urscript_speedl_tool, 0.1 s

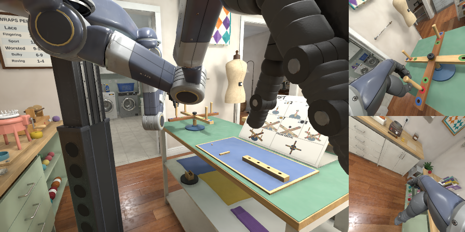R 91 42 108, 2 100 1, 15 0 -99, 96, tips 15 -12 123, 21 106 124, 4 106 125, -13 107 122, -28 104 102. L 3 183 1150, 5 98 20, -33 21 -92, 8, tips 15 -35 124, 23 -59 125, 6 -56 125, -10 -43 56, -22 -42 51. Base. Camera 375, -1 22 98, 100 4 0

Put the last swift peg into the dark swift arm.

speedl(in_tool([0.000, 0.000, 0.000, 0.00, 0.00, 0.00]), a=5) # right
rq_move(0) # right
set_thumb([0.000, 0.000, 0.000]) # right
set_index([0.000, 0.000, 0.000]) # right
set_middle([0.000, 0.000, 0.000]) # right
set_ring([0.000, 0.000, 0.000]) # right
set_little([0.000, 0.000, 0.000]) # right
speedl(in_tool([-0.002, 0.003, 0.019, 0.00, 0.00, 0.00]), a=5) # left
rq_move(255) # left
set_thumb([0.000, 0.000, 0.000]) # left
set_index([0.000, 0.000, 0.000]) # left
set_middle([0.000, 0.000, 0.000]) # left
set_ring([0.000, 0.000, 0.000]) # left
set_little([0.000, 0.000, 0.000]) # left
set_base([0.000, 0.000, 0.00])
